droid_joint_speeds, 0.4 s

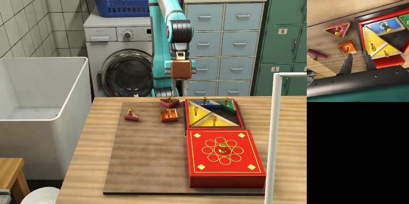R joints -19 -25 126 -4 57 12, 463 124 99, 37 7 -93, -15 99 1, 33. Camera 1447 227 705, -82 -17 -54, -18 98 -3

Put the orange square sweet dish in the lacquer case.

[0.18, 0.05, 0.05, 0.02, -0.09, -0.07, 0.70]
